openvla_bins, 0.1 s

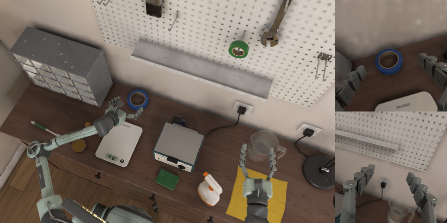R 310 135 1042, 15 -86 49, 99 14 -6, 78. L -180 -38 1467, 40 -43 81, 89 41 -22, 116. Camera 1442, 0 -42 -91

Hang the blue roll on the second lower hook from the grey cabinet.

128 128 128 128 128 128 172 129 124 140 128 128 128 255
